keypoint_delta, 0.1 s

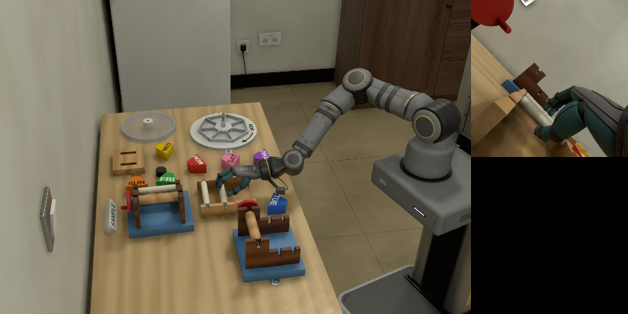R -31 1062 1386, -66 74 -9, -74 -67 -10, 29, tips 13 18 105, 20 60 105, 5 60 105. Base. Camera 1887, 0 56 83, 100 0 0

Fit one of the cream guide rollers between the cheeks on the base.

R495506499496498499503504500t500500500i500500500m500500500 B500500500
